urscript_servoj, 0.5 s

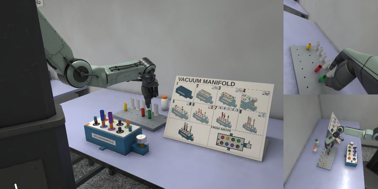R joints 72 26 63 29 -59 -48, 380 -584 110, 6 -4 -100, 84 -54 7, 17, tips 20 31 148, 20 82 150, 8 52 89, -13 48 80. Torso joints 806. Base. Camera -722 -107 545, 88 -35 -31, -39 -92 -6
servoj([1.2531, 0.4546, 1.1040, 0.5038, -1.0249, -0.8315])
rq_move(218)
set_thumb([0.020, 0.031, 0.148])
set_index([0.020, 0.082, 0.150])
set_middle([0.008, 0.052, 0.089])
set_ring([-0.013, 0.048, 0.080])
set_torso([0.806])
set_base([0.000, 0.000, 0.0000])

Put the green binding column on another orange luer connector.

servoj([1.2557, 0.4720, 0.9827, 0.5380, -0.9340, -0.8921])
set_index([0.021, 0.082, 0.150])
